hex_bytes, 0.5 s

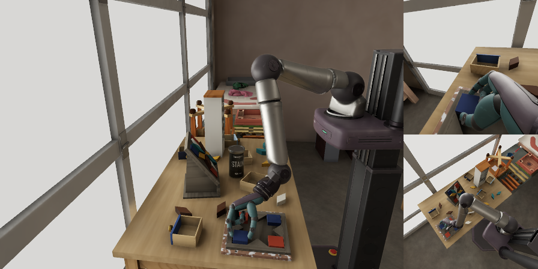R 95 595 705, -16 73 -66, -98 -6 17, 26, tips 15 17 124, 15 71 125, 6 45 63, -10 42 56, -22 42 51. Base. Camera 628, -1 35 94, 100 4 0

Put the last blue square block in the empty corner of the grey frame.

7F781781E81380F812E327FA7B78047FA84B810800800800800800800800800800800800800
